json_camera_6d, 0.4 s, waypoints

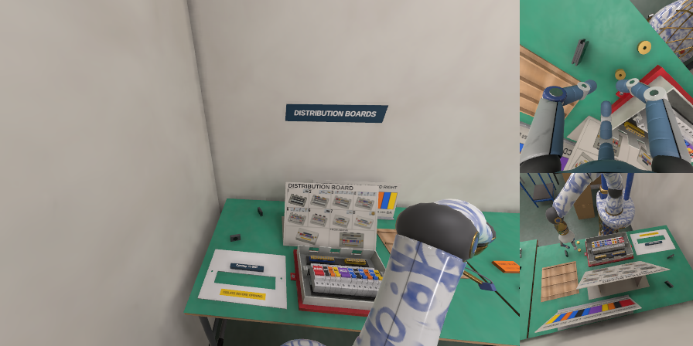R 568 365 595, 3 84 54, -100 6 -4, 34, tips 0 -25 146, 21 12 147, -22 12 146. Base. Camera 720, 0 -86 -51
{"arm": {"position": [0.568, 0.365, 0.595], "rotation": [0.061, 0.536, -0.842, -0.998, 0.058, -0.036], "gripper": 0.034, "thumb": [0.000, -0.025, 0.146], "index": [0.021, 0.012, 0.147], "middle": [-0.022, 0.012, 0.146]}, "base": [0.000, 0.000, 0.000]}

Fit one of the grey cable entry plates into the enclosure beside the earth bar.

{"arm": {"position": [0.635, 0.391, 0.603], "rotation": [0.083, 0.520, -0.850, -0.997, 0.048, -0.068], "gripper": 0.034, "thumb": [0.000, -0.025, 0.146], "index": [0.021, 0.012, 0.146], "middle": [-0.022, 0.012, 0.146]}, "base": [0.000, 0.000, 0.000]}
